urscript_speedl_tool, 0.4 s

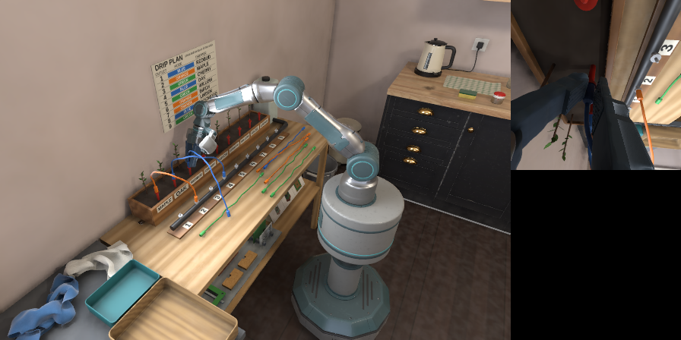R -290 863 1208, -28 90 -33, 69 -5 -72, 12. Base. Camera 1001, -1 60 80, 100 1 0

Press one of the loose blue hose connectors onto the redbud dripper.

speedl(in_tool([-0.001, 0.000, -0.003, -0.01, 0.01, 0.00]), a=5)
rq_move(187)
set_base([0.000, 0.000, 0.000])
